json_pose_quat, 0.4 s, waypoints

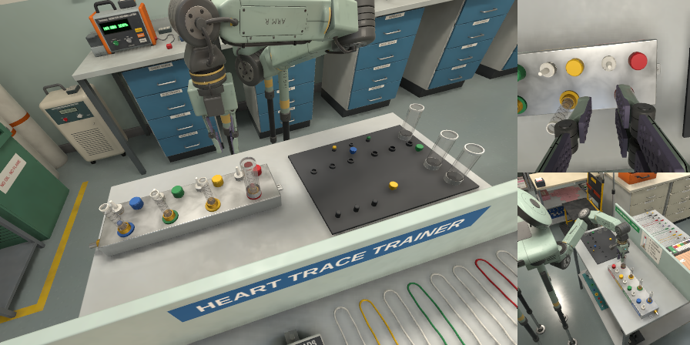R 603 -172 194, 1 -1 -100, 11 99 -1, 25. Base. Camera 1040 -175 521, -69 11 -71, 26 96 -11
{"arm": {"position": [0.603, -0.172, 0.194], "rotation": [0.006, 0.053, 0.999, -0.003], "gripper": 0.025}, "base": [0.000, 0.000, 0.000]}

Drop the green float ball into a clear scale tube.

{"arm": {"position": [0.580, -0.021, 0.167], "rotation": [0.002, 0.053, 0.999, 0.000]}}
